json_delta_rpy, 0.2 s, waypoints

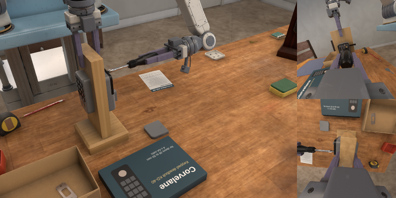R 708 10 285, 0 0 -100, 1 -100 0, 35. L 690 200 226, 0 -100 0, -99 0 -14, 33. Camera 1364 -194 649, -69 41 -60, 52 86 -1

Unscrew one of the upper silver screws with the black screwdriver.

{"right": {"position": {"x": -0.1, "y": 2.2, "z": -6.0}, "rotation": {"roll": 0.0, "pitch": 0.1, "yaw": -0.5}, "grip": 0.31}, "left": {"position": {"x": 2.5, "y": -2.4, "z": 0.8}, "rotation": {"roll": -0.5, "pitch": 34.4, "yaw": -0.2}, "grip": 0.29}}
